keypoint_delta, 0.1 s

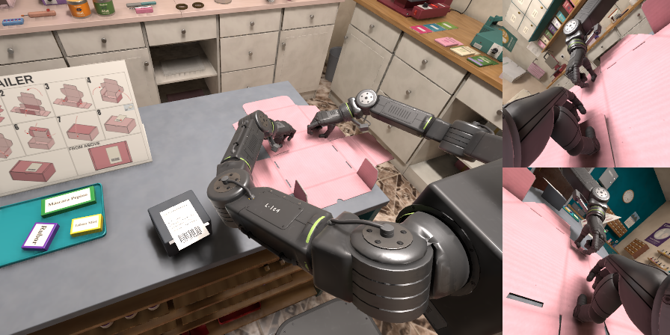R 261 678 761, -33 94 -2, -94 -33 -8, 15, tips 14 20 91, 14 59 91, 5 37 63, -8 33 56, -18 33 50. L 150 674 712, 20 96 17, -73 26 -63, 15, tips 14 -20 90, 14 -58 92, 5 -36 63, -8 -33 55, -18 -32 50. Base. Camera 685, 4 75 66, 100 -5 0

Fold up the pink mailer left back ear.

R500509501491499497500501498t500500500i499500501m500500500r500501500l500500500 L494479499496501498503498503t500501501i500500500m500500500r500500500l501500501 B500500500
